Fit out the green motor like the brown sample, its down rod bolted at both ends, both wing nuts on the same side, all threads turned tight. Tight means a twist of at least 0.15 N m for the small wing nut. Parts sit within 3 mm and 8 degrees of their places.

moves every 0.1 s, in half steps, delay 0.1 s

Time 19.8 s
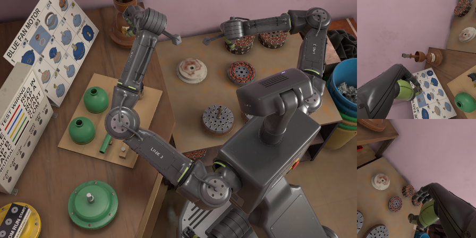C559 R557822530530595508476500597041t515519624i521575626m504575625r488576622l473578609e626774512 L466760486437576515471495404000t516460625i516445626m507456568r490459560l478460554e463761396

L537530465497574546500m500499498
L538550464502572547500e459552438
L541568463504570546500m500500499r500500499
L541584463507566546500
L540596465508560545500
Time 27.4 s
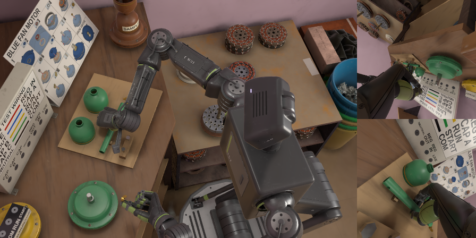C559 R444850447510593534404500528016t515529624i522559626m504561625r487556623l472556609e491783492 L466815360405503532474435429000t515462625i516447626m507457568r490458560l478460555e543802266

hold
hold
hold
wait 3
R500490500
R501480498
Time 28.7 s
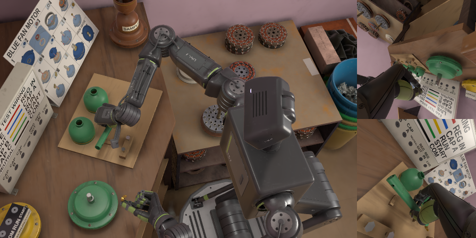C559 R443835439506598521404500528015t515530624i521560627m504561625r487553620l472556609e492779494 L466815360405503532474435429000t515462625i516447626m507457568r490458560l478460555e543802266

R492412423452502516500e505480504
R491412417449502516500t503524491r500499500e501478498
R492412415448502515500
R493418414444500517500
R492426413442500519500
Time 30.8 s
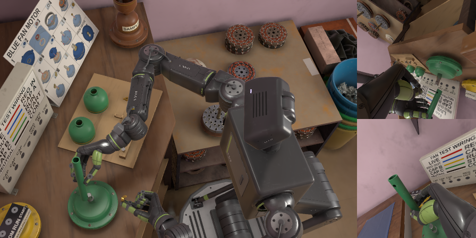C559 R434796371473536411404500529015t515530624i521560627m504561625r487553621l472556609e483790481 L466815360405503532474435429000t515462625i516447626m507457568r490458560l478460555e543802266

hold
R503498500503502500500e496490492
R506498499506506499500e493488487
R510498497510510500500
R511498496513514500500
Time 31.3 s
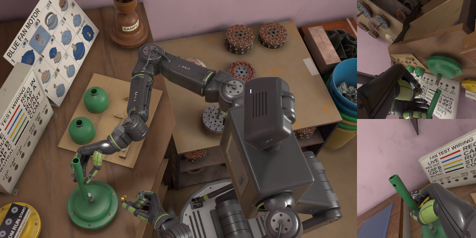C559 R435796371470540413405499533015t515530624i520560627m504561625r487553621l472556609e481789479 L466815360405503532474435429000t515462625i516447626m507457568r490458560l478460555e543803266

R510496497514516498500
R510498497512514497500
R510498497511510499500
R507498498507508501500
hold
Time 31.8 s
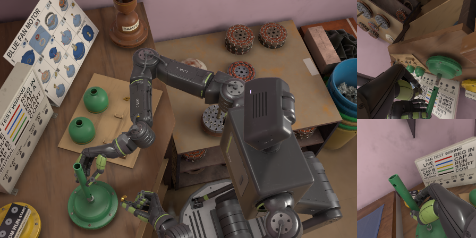C559 R436796370460549422410496543015t515530624i520560627m504561625r487553621l472556609e478786472 L466815360405503532474435429000t515462625i516447626m507457568r490458560l478460555e543803266

R502498501500502500500
hold
hold
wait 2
R502500501501500498500
R502504501
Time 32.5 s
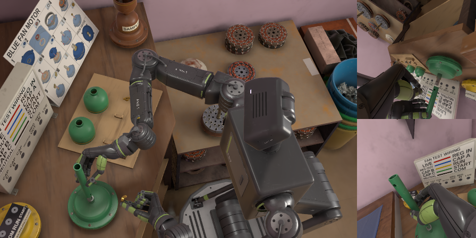C559 R436797370460550423410496544015t515530624i520560627m504561625r487553621l472556609e478786471 L466815360405503532474435429000t515462625i516447626m507457568r490458560l478460555e543803266

R502506501500500497500
R502508501
R502506501
R503508502
R503510502
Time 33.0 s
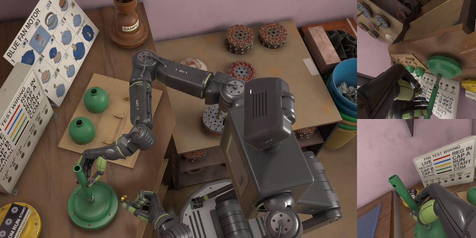C559 R436800370461550423410497544015t515530624i520560627m504561625r487553621l472556609e478787472 L466815360405503532474435429000t515462625i516447626m507457568r490458560l478460555e543803266

R502508501e500500503
R502508501e501498498
R502506501
R503506500
R503514500t505524491m500494497
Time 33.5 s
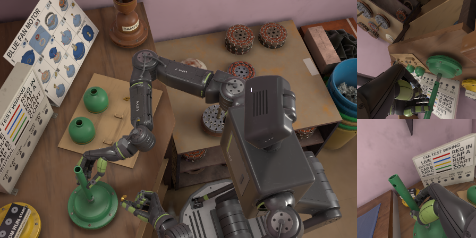C559 R436803370461550423410498544015t515530624i520560627m504561625r487553621l472556609e478788472 L466815360405503532474435429000t515462625i516447626m507457568r490458560l478460555e543802266

R502508501
R502506501
R503506502
R504506501r501498499
R503504500
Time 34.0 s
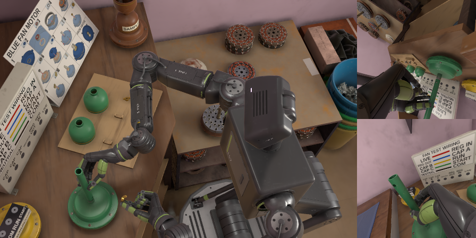C559 R436805371461550423410497544015t516530624i520560627m504560625r488553621l472556609e478790472 L466815360405503532474435429000t515462625i516447626m507457568r490458560l478460555e543802266

R503502500
R502500501
hold
R503498500
hold
hold
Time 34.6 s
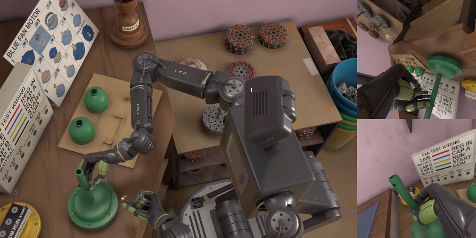C559 R436806371460550423410497544015t516530624i520560627m504560625r488553621l472556609e478790472 L466815360405503532474435429000t515462625i516447626m507457568r490458560l478460555e543802266

R503500500t502512497i500490497m500497499r500499500
Rt499500500i500499500m500499500r500500501
Rt500498500i500502500m500502500r500502500l500502500
Rt500496500i499504500m500504500r500505500l500505500
Rt500491500i499513499m500511500r500518500l499514500
Rt499493500i500512498m500511500r500515500l499514500
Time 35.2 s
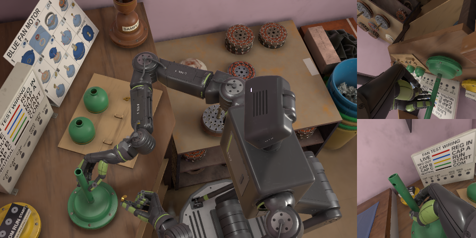C559 R436806370461550423410498544026t516525624i520567627m504566625r488560621l472562609e478790472 L466815360405503532474435429000t515462625i516447626m507457568r490458560l478460555e543802266

Rt499497500i501506498m500506500r500511500l500510500
Ri501500499m500501500r500505500l501506500
R502496501i501498500m500499500
R503496502
R505494506
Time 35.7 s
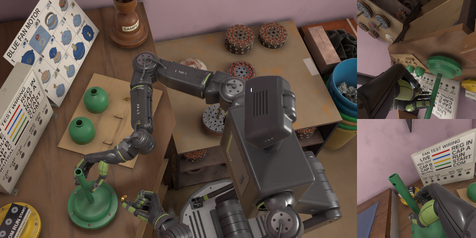C559 R436806370461550423410498544035t515522624i521572625m504572625r488572621l472574609e478790472 L466815360405503532474435429000t515461625i516447626m507457568r490458560l478460555e543802266

R507490513i500499500
R513482523
R518476532
R522474537
R520476536
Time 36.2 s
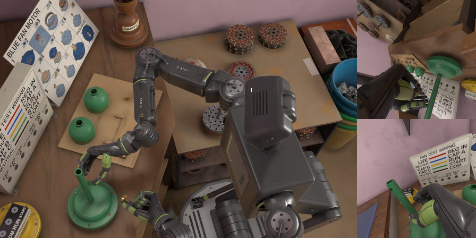C559 R440802377461550423410498544035t515522624i521571625m504572625r488572621l472574609e481788479 L466815360405503532474435429000t515461625i516447626m507457568r490458560l478460555e543802266

R516480528
R511484519
R507490511
hold
R502498501
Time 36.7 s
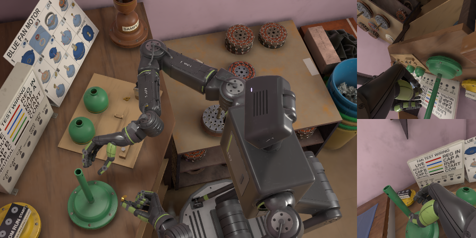C559 R442799382461550423410498544034t515522624i521571625m504572625r488572621l472574609e484787483 L466815360405503532474435429000t515461625i516447626m507457568r490458560l478460555e543802266

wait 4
Rt500497501i499505502m500496498r499499500
Rt500487502i498516502m501484487r500488495l501495499
Rt500475501i496527500m501473467r501471476l504478490
Rt500472498i495527497m502478459r502470455l507465469
Rt500480496m501490470r501484458l505474459
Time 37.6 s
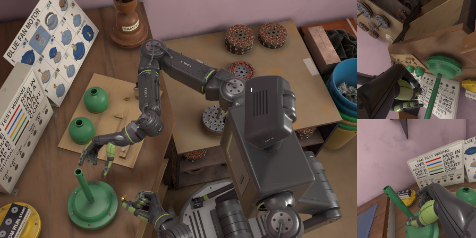C559 R442799382461550423410498544058t515498626i517598626m505545592r489543595l477549597e484787483 L466815360405503532474435429000t515461625i516446626m507457568r490458560l478460555e543802266

Rt500490497m501499483r501496475l501490465
Ri499502499m500500492l500500481
Rr500500498
Rr500501496l501500497
Rr500500498
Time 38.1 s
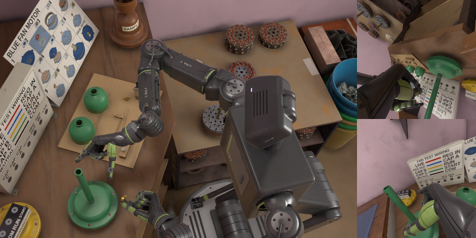C559 R442799382461550423410498544070t515488623i515603625m506543574r490540568l479539560e484787483 L466815360405503532474435429000t515461625i516446626m507457568r490458560l478460555e543802266

Rt500510502i500494501r500501497
R505496504506494502500t500517502i500488501
R504496508509488505500t500516501i500490500
R506496515516478505500t500511500e523482536
R508498519524468508500t500511500i500493499e531476542
R510496523533458513500t500513500i500490500
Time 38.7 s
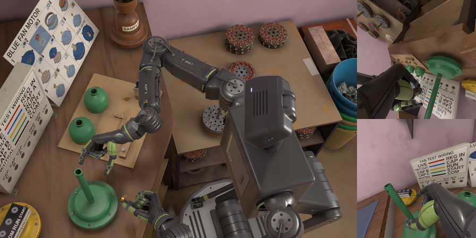C559 R443799384469557424406491532044t515507625i515590626m506543574r490540567l479539560e489783490 L466815360405503532474435429000t515461625i516446626m507457568r490458560l478460555e543802266

R510496526540450513500t500512500i500489500
R514494528543444516500t500509500i500489500
R514494528545442517500t500509500i500488500
R515496527545442517500t500502499i500494499r500500499
R516496525545442517500t502519495i503479495m500500498r500500497l500500498
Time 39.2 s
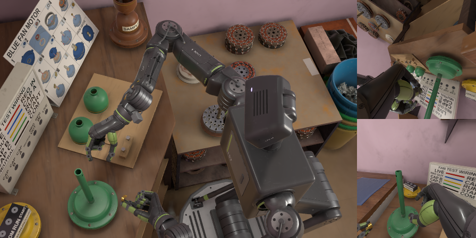C559 R447800392493581442406475477019t515523625i515572626m506543574r490540567l479539560e498776499 L466815360405503532474435429000t515461625i516446626m507457568r490458560l478460555e543802266

R516498525546440516500t500504499i500494499m500501500r500500499l500501500
R517500523546440516500t502519494i502481494m500500498r500500498l500500499
R522504524544442522500t499493502i498506502m500500501r500500501l500500501
R523508526539442525500i498508503
R524514528532444530500e508496506
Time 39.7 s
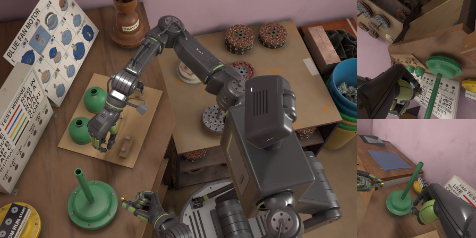C559 R451801401499598479438483423002t516534622i516559623m506543573r490540565l479539559e497773498 L465815360405503532474435429000t515461625i516446626m507457568r490458560l478460555e543802266

R524522531525446537500
R526532535514448544500i500502500
R528540539505446549500
R527544541499448550500
R524546541498450552500
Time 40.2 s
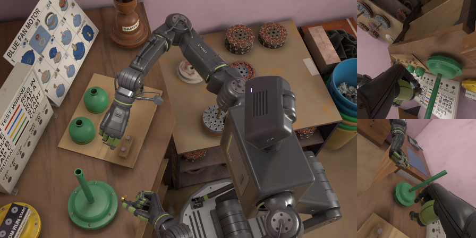C559 R456810411468594486491483402014t515526624i515567626m506543574r490540566l478539559e509779508 L466815360405503532474435429000t515461625i516446626m507457568r490458560l478460555e543802266

R521542539496454548500
R519538535497456543500
R517538531498458542500
R515540529499460540500
R514544531498460539500
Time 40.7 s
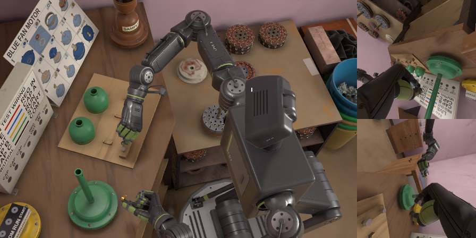C559 R461821419443574463539485409014t515526624i515567626m506543574r490540566l478539559e526783516 L466815360405503532474435429000t515461625i516446626m507457568r490458560l478460555e543802266

R510548526499462537500
R505552519499466534500
R501552511499474527500
R498544503499482517500
R497534498500490510500
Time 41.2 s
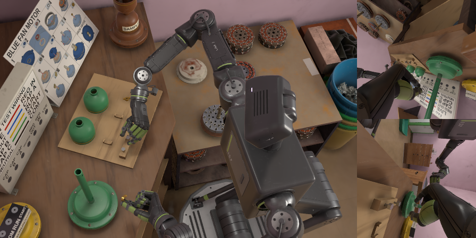C559 R462834424438555444566498425014t515526624i515567626m506543574r490540566l478539559e527784516 L466815361405503532474435429000t515461625i516446626m507457568r490458560l478460555e543802266

R496524495
R496512495
hold
hold
R502502497
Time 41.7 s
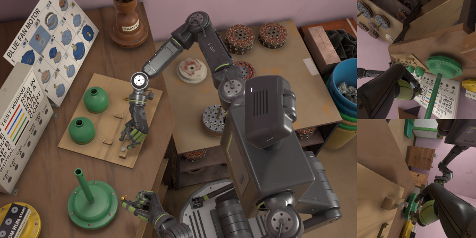C559 R461838423438553442569500427014t515526624i515567626m506543574r490540566l478539559e524785515 L466815360405503532474435429000t515461625i516446626m507457568r490458560l478460555e543802266

R499506494502498501500
R497514490
R496520489
R496522489501498498500
R497520488
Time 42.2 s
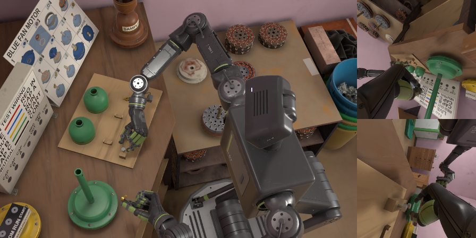C559 R460842422439553441569500428014t515526624i515567626m506543574r490540566l478539559e521786514 L466815360405503532474435429000t515461625i516446626m507457568r490458560l478460555e543802266

R497516490
R499510494
hold
R501498498
R501498498
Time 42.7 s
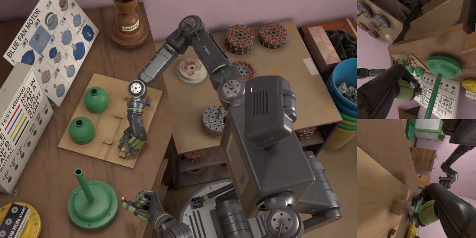C559 R459846420440553441570500429014t515526624i515567626m506543574r490540566l478539559e519787513 L466815360405503532474435429000t515461625i516446626m507457568r490458560l478460555e543802266

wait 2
R501496498500498500500
R503494500
R502492501
R502492501500500503500
hold
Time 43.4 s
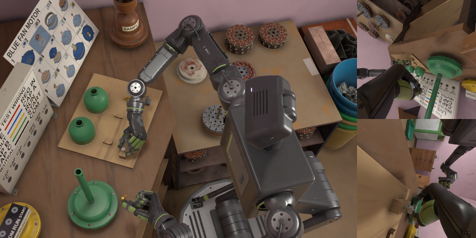C559 R459845420440553440571500429014t515526624i515567626m506543574r490540566l478539559e519787513 L466815360405503532474435429000t515461625i516446626m507457568r490458560l478460555e543802266

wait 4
R502500497
hold
hold
hold
Rt500505500i500495500
hold
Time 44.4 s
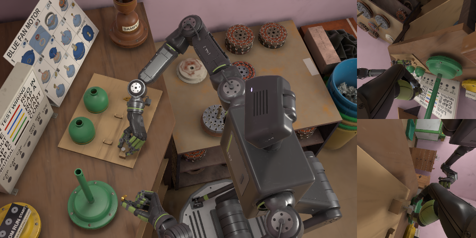C559 R459845420440553440571501429013t515527624i515566626m506543574r490540566l478539559e519787513 L466815360405503532474435429000t515461625i516446626m507457568r490458560l478460555e543802266

Ri500494500
Rt500504500i500494500
Ri501494500
Rt500504500i501494500
Rt501500500i500497499
